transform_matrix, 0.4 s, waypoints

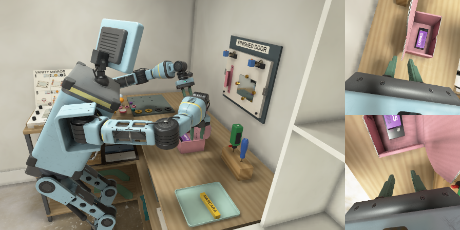R 588 -146 953, 0 -1 -100, 100 9 0, 44. L 630 187 1041, 20 -46 -87, -98 -14 -15, 29. Base. Camera 236 -1100 1549, 20 88 -43, 98 -20 4
right matrix: -0.095 0.996 0.001 0.588 0.996 0.095 -0.005 -0.146 -0.005 0.000 -1.000 0.953; gripper: 0.044
left matrix: 0.049 -0.980 0.195 0.630 -0.879 -0.135 -0.456 0.187 0.474 -0.149 -0.868 1.041; gripper: 0.029
base: 0.000 0.000 0.000

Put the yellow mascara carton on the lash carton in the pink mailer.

right matrix: -0.128 0.992 -0.007 0.596 0.992 0.128 -0.004 -0.299 -0.003 -0.008 -1.000 0.955; gripper: 0.039
left matrix: 0.050 -0.980 0.194 0.630 -0.880 -0.135 -0.455 0.187 0.472 -0.148 -0.869 1.040
